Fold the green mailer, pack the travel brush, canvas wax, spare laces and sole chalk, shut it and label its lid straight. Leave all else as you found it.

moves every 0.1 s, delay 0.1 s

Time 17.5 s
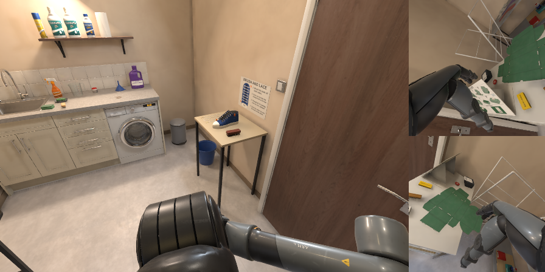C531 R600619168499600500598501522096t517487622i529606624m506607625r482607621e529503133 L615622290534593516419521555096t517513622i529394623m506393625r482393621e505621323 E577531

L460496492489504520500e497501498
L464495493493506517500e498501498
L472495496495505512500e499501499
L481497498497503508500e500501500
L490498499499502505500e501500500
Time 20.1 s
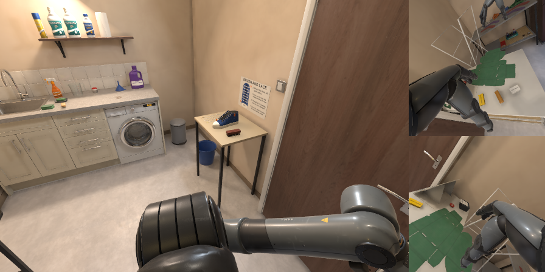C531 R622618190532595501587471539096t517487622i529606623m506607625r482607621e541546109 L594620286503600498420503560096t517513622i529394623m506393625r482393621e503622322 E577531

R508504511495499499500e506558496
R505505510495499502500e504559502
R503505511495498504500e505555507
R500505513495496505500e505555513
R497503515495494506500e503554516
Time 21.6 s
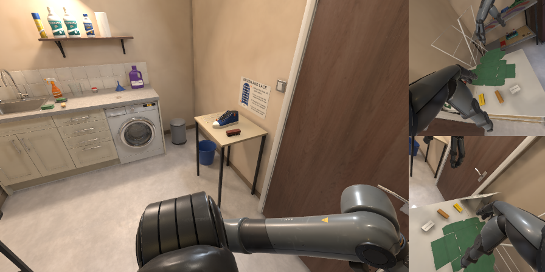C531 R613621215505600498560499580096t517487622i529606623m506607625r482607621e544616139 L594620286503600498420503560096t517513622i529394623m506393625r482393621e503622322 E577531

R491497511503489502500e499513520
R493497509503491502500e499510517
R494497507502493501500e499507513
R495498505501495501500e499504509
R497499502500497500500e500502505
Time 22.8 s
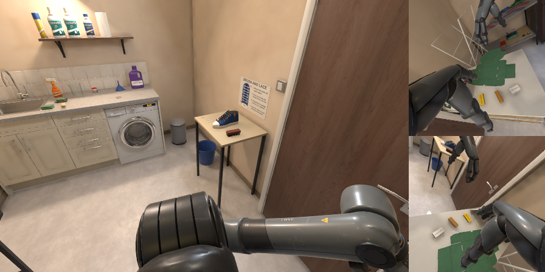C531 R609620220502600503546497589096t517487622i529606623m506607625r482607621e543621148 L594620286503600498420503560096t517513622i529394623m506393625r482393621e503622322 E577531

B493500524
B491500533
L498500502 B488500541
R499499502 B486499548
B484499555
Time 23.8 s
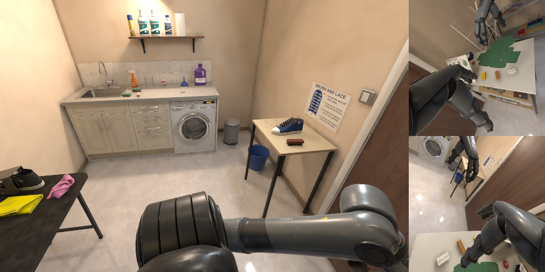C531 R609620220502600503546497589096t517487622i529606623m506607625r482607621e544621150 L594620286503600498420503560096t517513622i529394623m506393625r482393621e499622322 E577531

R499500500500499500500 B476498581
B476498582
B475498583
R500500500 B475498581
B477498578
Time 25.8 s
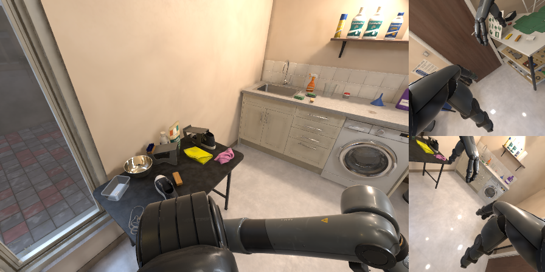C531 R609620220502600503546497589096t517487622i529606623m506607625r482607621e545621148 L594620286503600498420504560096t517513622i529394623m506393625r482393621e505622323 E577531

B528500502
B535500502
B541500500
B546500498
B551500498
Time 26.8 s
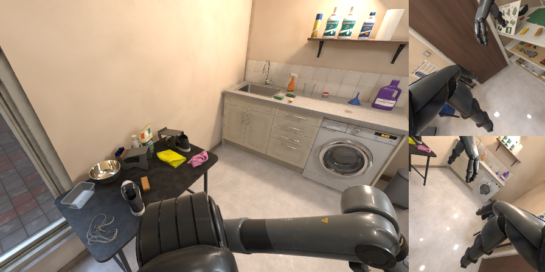C531 R609620220502600503546497589096t517487622i529606623m506607625r482607621e547621149 L594620286503600498420503560096t517513622i529394623m506393625r482393621e507622323 E577531

B570500493
B571500492
B572500492
B572500493
B571500492
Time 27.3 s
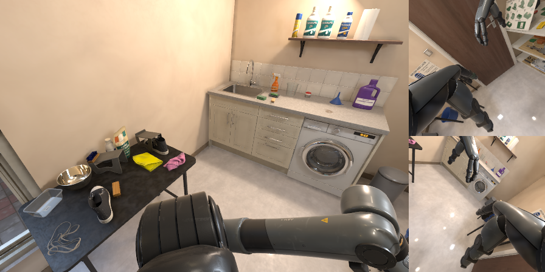C531 R609620220502600503546497589096t517487622i529606623m506607625r482607621e547621149 L594620286503600498420503560096t517513622i529394623m506393625r482393621e507622323 E577531

B570500492
B568499492
B565499492
B563500494
B559500496
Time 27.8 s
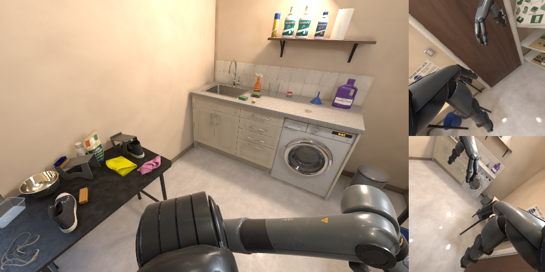C531 R609620220501600503546497589096t517487622i529606623m506607625r482607621e546621149 L594620286503600498420503560096t517513622i529394623m506393625r482393621e506622323 E577531

B555500495
B550500494
B545500495
B540500494
B534500495
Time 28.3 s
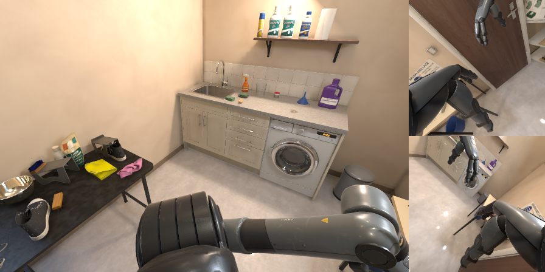C532 R608620220501600503546497589096t517487622i529606623m506607625r482607621e544621148 L594620286503600498420503560096t517513622i529394623m506393625r482393621e505622322 E577531

B527500497
B521500498
B515500499
B508500499
B503500498
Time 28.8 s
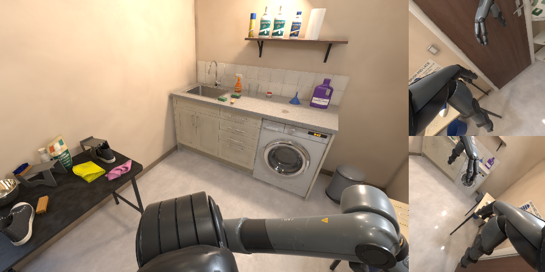C531 R608620220501600503546497589096t517487622i529606623m506607625r482607621e543621148 L594620286503600498420503560096t517513622i529394623m506393625r482393621e503622322 E577531

B501500495
B503500489
B505500482
B507500477
R503501499 B509500472
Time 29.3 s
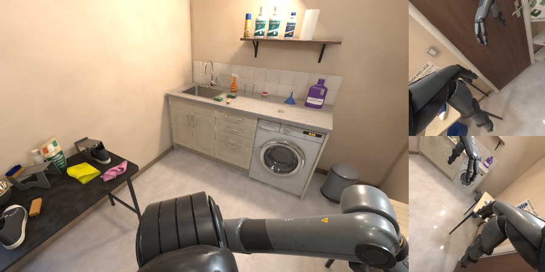C531 R609620220502600503546497589096t517487622i529606623m506607625r482607621e544621148 L594620286503600498420503560096t517513622i529394623m506393625r482393621e505622322 E577531

B512499467
B513499463
L501500499 B514499459
R500500499 L501500499 B516499454
B518499448
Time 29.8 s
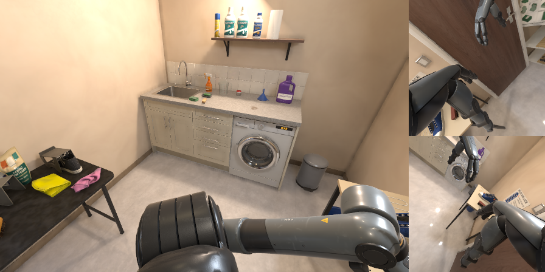C531 R609620220502600503546497589096t517487622i529606623m506607625r482607621e543621147 L594620286503600498420503560096t517513622i529394623m506393625r482393621e506622322 E577531

B519499445
B521499441
B523499436
R500500499 B524498432
B524498428
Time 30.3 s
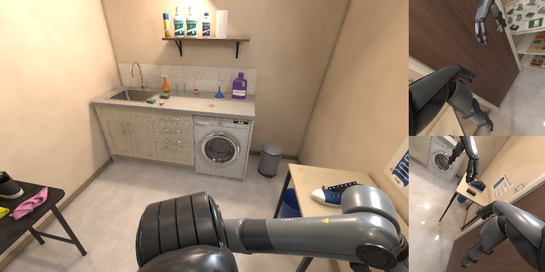C532 R609620220502600503546497589096t517487622i529606623m506607625r482607621e542621146 L594620286503600498420503560096t517513622i529394623m506393625r482393621e508622322 E577531

L500500499500501500500 B525498426
L500500498 B526498425
L500500499500500500500 B527498423
B528498419
B528498418
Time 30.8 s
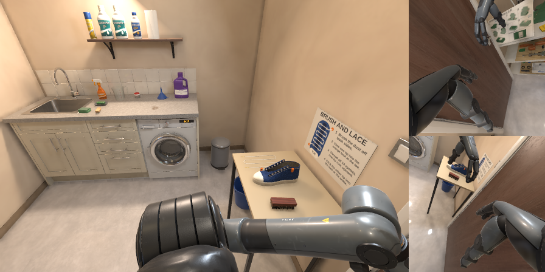C531 R609620220502600503546497589096t517487622i529606623m506607625r482607621e542621146 L594620285503600498421503561096t517513622i529394623m506393625r482393621e508622322 E577531

B529497415
B530497415
R500500498 B529497417
L500499499 B529497416
B529497416
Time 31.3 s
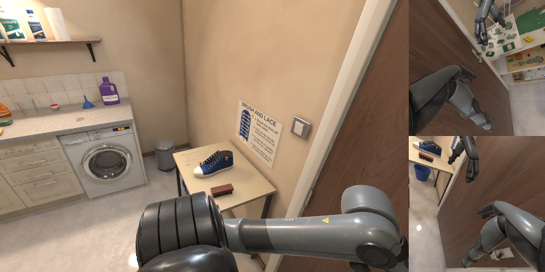C531 R609620219501600503546497589096t517487622i529606623m506607625r482607621e542621146 L594620285503600498421503561096t517513622i529394623m506393625r482393621e508621322 E577531

B529497418
B529497418
B528497418
B527497421
B527497423
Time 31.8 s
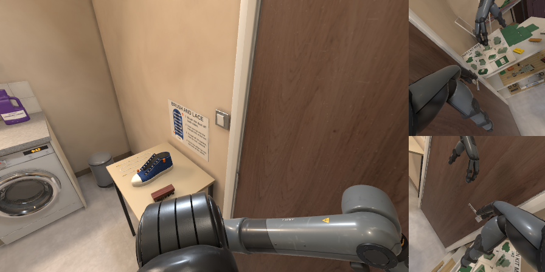C532 R609620219501600503546497589096t517487622i529606623m506607625r482607621e542621146 L594620285503600498421503561096t517513622i529394623m506393625r482393621e508621322 E577531

B526497426
B525498429
B524498432
B523498435
B521498437
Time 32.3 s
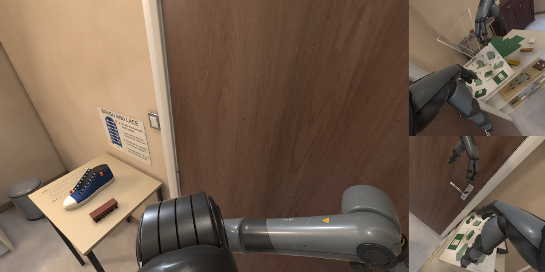C531 R609620219501600503546497589096t517487622i529606623m506607625r482607621e542621147 L594620285503600498421503561096t517513622i529394623m506393625r482393621e507621322 E577531

R499500500 B520498441
B519498445
B518498450
L499500501 B516498455
R500499501 B514498459
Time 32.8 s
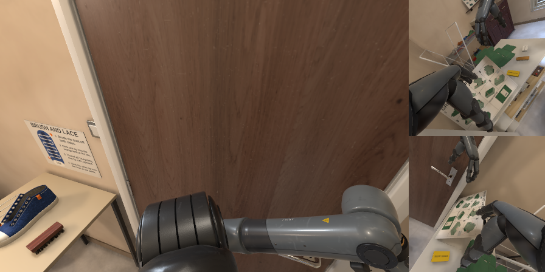C531 R609620220501600503546497589096t517487622i529606623m506607625r482607621e542621147 L594620286503600498421503561096t517513622i529394623m506393625r482393621e506621322 E577531

B512498465
B510499470
B509499474
B507499479
B505499484
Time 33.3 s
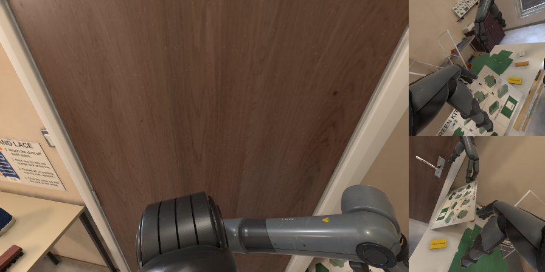C531 R609620220501600503546497589096t517487622i529606623m506607625r482607621e543621148 L594620286503600498421503561096t517513622i529394623m506393625r482393621e504621322 E577531

R499500501 L499500501 B503499490
B501499493
hold
hold
R500500500
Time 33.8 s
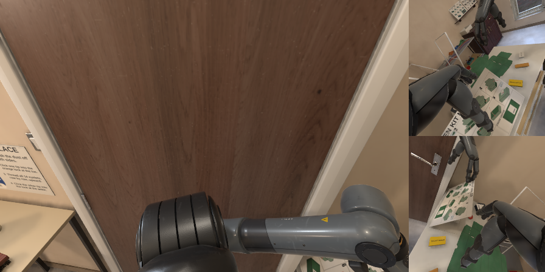C531 R609620220502600503546497589096t517487622i529606623m506607625r482607621e543621148 L594620286503600498421503561096t517513622i529394623m506393625r482393621e503621322 E577531

hold
hold
hold
hold
hold
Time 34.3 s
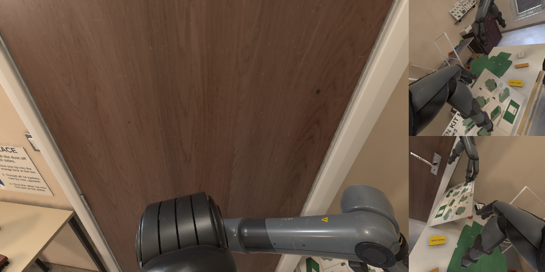C531 R609620220501600503546497589096t517487622i529606623m506607625r482607621e543621148 L594620286503600498421503561096t517513622i529394623m506393625r482393621e503621322 E577531

B500500500 E496501
E479505
E451511
E418518
E389525
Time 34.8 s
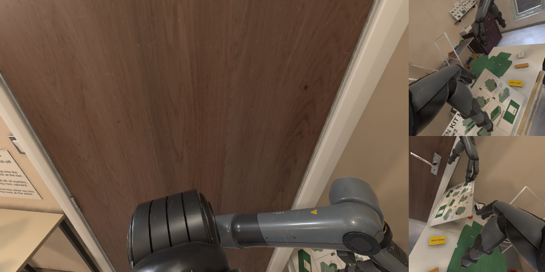C533 R609619233501600503535497594096t517487622i529606623m506607625r482607621e553621154 L586620297503600498414503551096t517513622i529394623m506393625r482393621e492621322 E570533

E366530
E351533
E346534
E353533
E369529
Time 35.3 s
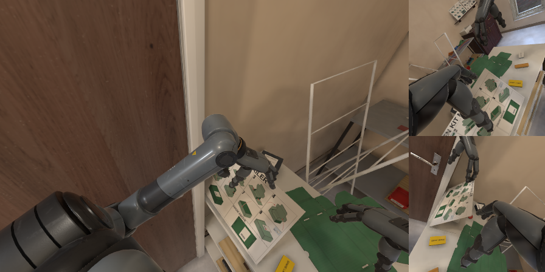C543 R578616307499600503462497592096t517487622i529606623m506607625r482607621e591618211 L518616339503600501402503479096t517513622i529394623m506393625r482393621e432618293 E528543

E394523
E426516
hold
hold
hold
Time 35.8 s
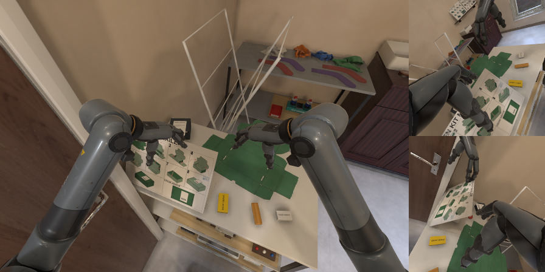C548 R536614335498600502424497565096t517487622i529606623m506607625r482607621e590616255 L468615336503600502422503437096t517513622i529394623m506393625r482393621e412616257 E501548

hold
hold
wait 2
R516501502500505500500 L499503512498496501500t500496501i500504501m500504500r500504500
R532502505501509500500 L497506524496492503500t500491502i499509501m500510500r501510500
R539502507501510501500 L498507529496490503500t500490501i499511501m500512500r501512500
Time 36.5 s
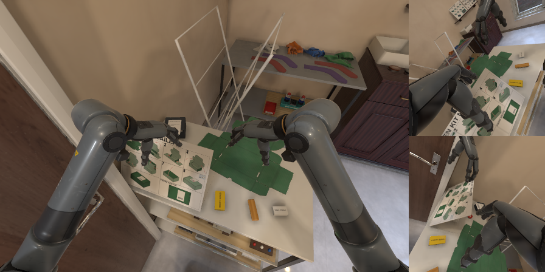C549 R539614337498600503427497568096t517487622i529606623m506607625r482607621e592616253 L467616339501600500426501433096t517511623i529397624m506395625r482395621e412615260 E500549

R539502507500511501500 L499507529497490503500t500488501i499512500m500512500r501512500
R538502506500511500500 L498507529497490503500t500488500i499512500m500512500r501512500
R537502506501511500500 L496507529496489503500t500489500i499512500m500512500r501512500
R537502506501510500500 L496507528496490503500t500489500i499512500m500512500r501512500
R538502506501510500500e501500491 L496507528497490503500t500489500i499512500m500512500r501512500
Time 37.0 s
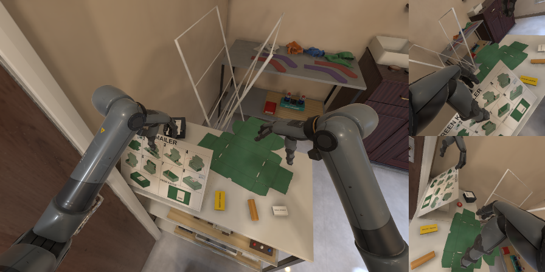C549 R560616340497600504442495581096t517487622i529606623m506607625r482607621e595615246 L465620355496600492441491420061t517493624i527416625m506415625r484415621e416611272 E500549

R538502506501511500500e500501493 L497508528497490503500t500489500i499512500m500512500r501512500
R537502506500511500500 L498508528497490503500t500491500i500505500m500505500r500505500
R538502506500511500500 L497507529497490503500t500492500i500504500m500505500r500505500
R535501506501510500500 L497508527496491503500t500497500m500503500
R521501503501506500500 L497512521497492502500t500501500m500501500
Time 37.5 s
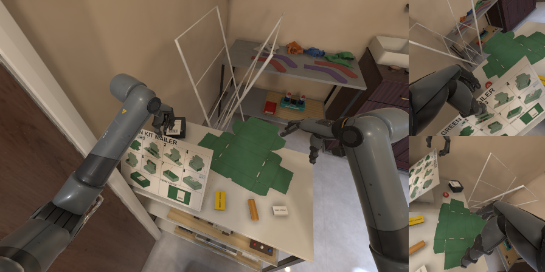C549 R581617343497600506460494591096t517487622i529606623m506607625r482607621e596615243 L462624370493598483457482411034t517479624i526428625m506427625r485428621e421606284 E500549

R507500501 L497516515498494502500t500494498i500505499m500503499
L496518507499496501500t500498500i500501500m500501500
R499499499500500500500 L497518501
R499500499 L498517497i500498500
L499517496t500498500i500503500m500502500r500503500
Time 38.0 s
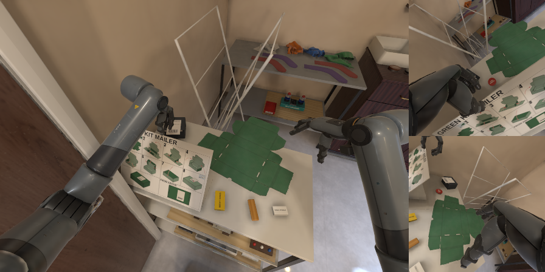C549 R585616344497600507463493592096t517487622i529606623m506607625r482607621e596614243 L461633375493598479465478409030t517477624i526430625m506430625r485429621e423606284 E500549

L499516496t500496500i500503500m500501500r500504500
L499514497t501485497i499508499m500504499
L499512497t500498500i500501500m500501500
L499511498t501488497i499507498m500505499
L499510498t499506501i500498500m500501500
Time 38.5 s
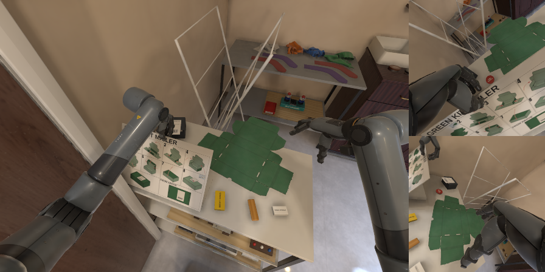C549 R584617344497600507463493592096t517487622i529606623m506607625r482607621e596614243 L460640374492598480465478409017t517468623i525435624m506432624r486433621e422609281 E500549

L499509498
L500506498m500499501
Lt500503501i500498501
hold
Lt500497500i500501500m500503500r500503500
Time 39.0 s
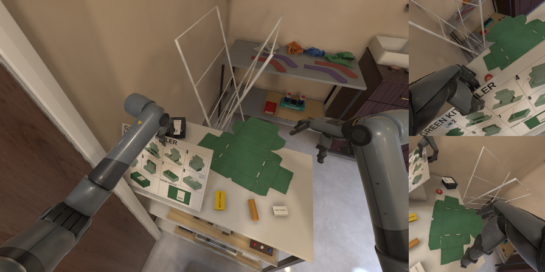C549 R584617344497600507463493592096t517487622i529606623m506607625r482607621e596614243 L460644373492598480465478409022t517473624i525434625m506433625r486433621e422610280 E500549

Lt500494500i500505500m500505500r500505500
Lm500505500r500505500
Lt500495500i500505500m500505500r500505500
Lt500495500i500505500m500506500r500505500
Li500505500m500506500r500505500
Li500505500m500506500r500506500
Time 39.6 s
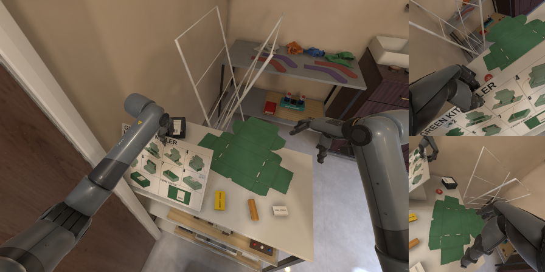C549 R584617344497600507463493592096t517487622i529606623m506607625r482607621e596614243 L460644373492598480465478409008t517466624i525441625m506442625r486441621e422610280 E500549

Lt500501500i499505500m500506500r500506500
Li499505500r500505500
Lt500495499i500502499m500501499r500505500
Lt502482494i499507496m500503497
Lt504470487i499513493m500507495r500505498
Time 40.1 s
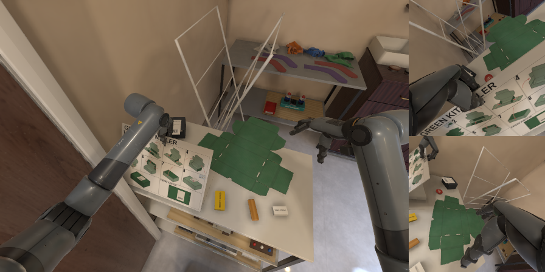C549 R584617344497600507463493592096t517487622i529606623m506607625r482607621e596614243 L460644373492598479465478409001t517465624i524447624m506447625r487448622e422610280 E500549

Lt505466483i499516492m500509495r501508496
Lt505469484
hold
Lt505470485
Lm500510495
L499498499501499500500
L496494490505499499500
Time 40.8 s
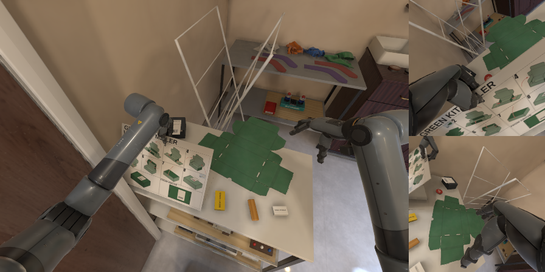C549 R584617344497600507463493592096t517487622i529606623m506607625r482607621e596614243 L460644373493598480465478409000t516461623i524447624m506447624r487448622e422610280 E500549

L492490480509499497500
L490488475510500496500
L490487475510500496500
L492484477510500496500
L495481480510500496500
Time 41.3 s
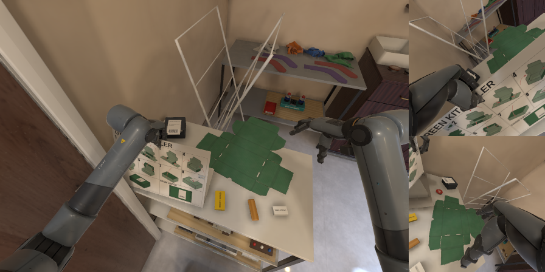C549 R585616344497600507463493592096t517487622i529606623m506607625r482607621e596614243 L456637362499600497464497407000t517461623i524447624m506448624r487449621e415616262 E500549

L501476487507499498500
L507472494504499499500i499518491m500508496
L513470497503500499500
L518472498502501499500
L524475498
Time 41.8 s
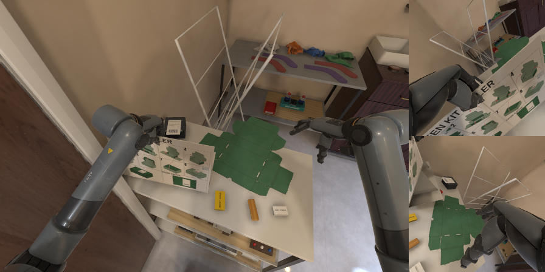C549 R584617344497600507463493592096t517487622i529606623m506607625r482607621e596614243 L461623358503600507464507407000t517461623i524447624m506449623r487451620e415616260 E500549

L529477499
L532479499
L532480499
L532480499
L532480499
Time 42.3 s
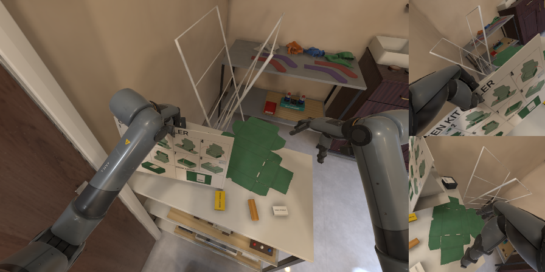C549 R584617344497600507463493592096t517487622i529606623m506607625r482607621e596614243 L477612357503600507464507407000t517461623i524447624m506449623r487451620e422615272 E500549

L532479498
L529480498501500500500
L518488499
hold
hold
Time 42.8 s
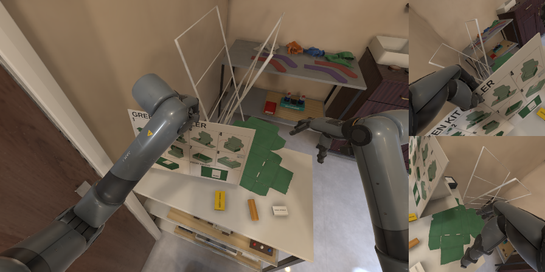C549 R584617344497600507463493592096t517487622i529606623m506607625r482607621e596614242 L489605357502600507464508407000t517461623i524447624m506449624r487451620e429612279 E500549

hold
hold
L500498500
R501495500e499495500 L501494500e503496499
R500486499e499487500 L501486499e503487499
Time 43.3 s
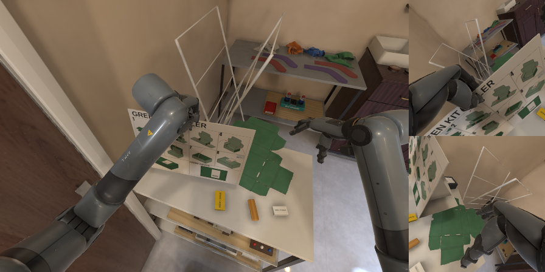C549 R584617344497600507463493592096t517487622i529606623m506607625r482607621e596614243 L489605357503600507464508407000t517461623i524447624m506449624r487451620e429612279 E500549

R500479499e500480500 L500479499e501480500
R499477499e500478501 L499475499t504470485m500507496r500503498e500478501
R499478499e500479501 L499476499e500478501
R500483500e499481499 L500482499e500481499
R501492500e499489499 L500491500e499490498
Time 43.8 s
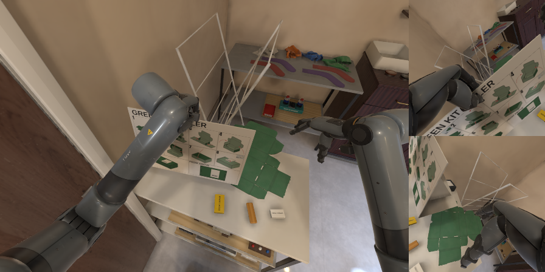C549 R584616344497600507463493592096t517487622i529606623m506607625r482607621e596615243 L489605357503600507464508407000t517461623i524447624m506449623r487451620e430613279 E500549

hold
hold
hold
hold
hold
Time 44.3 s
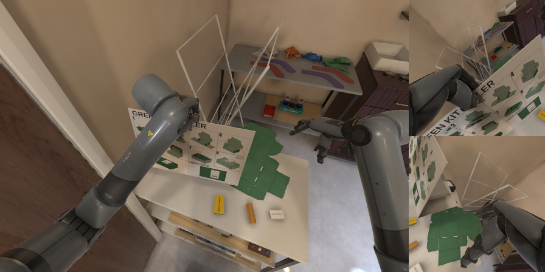C549 R585617344497600506463493592096t517487622i529606623m506607625r482607621e596615243 L489605357503600507464508407000t517461623i524447624m506449623r487451620e430613279 E500549

B496500499
B488500498
B479500496
B470500493
B461500490
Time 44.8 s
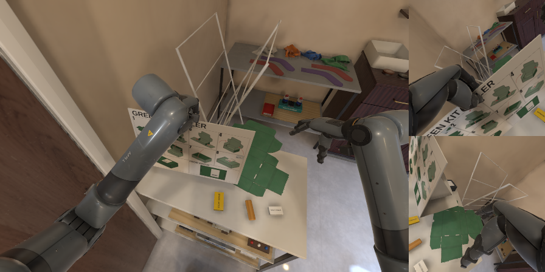C549 R585617343497600506463494593096t517487622i529606623m506607625r482607621e596615243 L489606357503600507464507407000t517461623i524447624m506449623r487451620e429612279 E500549

B453501488
B445501488
B441501489
B436501489
B433501487
